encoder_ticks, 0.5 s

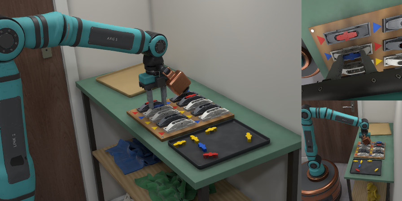R joints -14 0 111 0 68 101, 621 134 50, 0 0 -100, 100 5 0, 43. Camera -30 -1305 761, 36 84 -40, 90 -43 -9
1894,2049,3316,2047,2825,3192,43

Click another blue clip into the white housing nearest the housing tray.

1894,2055,3326,2047,2810,3192,33
